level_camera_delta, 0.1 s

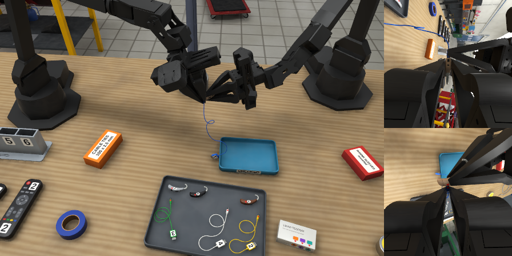R 19 445 541, 40 91 -11, 91 -41 -8, 4. L 37 451 563, -94 23 -26, -23 -97 -2, 8. Camera 633, -1 71 71, 100 1 0

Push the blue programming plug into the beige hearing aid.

R500500500500500500496 L500500500500500500515
